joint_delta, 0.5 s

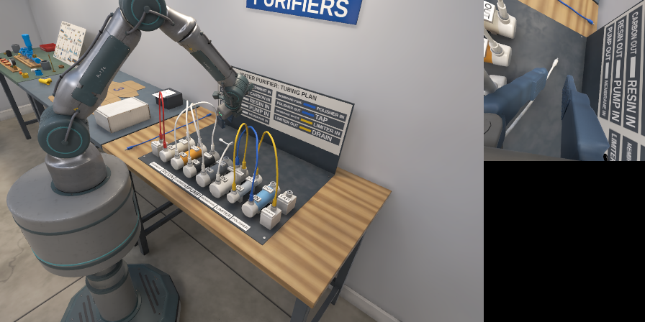R joints 6 35 104 56 46 27, 625 81 166, 23 57 -79, 93 12 36, 30. Torso joints 186. Base. Camera 56 -876 727, 46 68 -57, 84 -54 4

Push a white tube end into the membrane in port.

R430626436562465660500
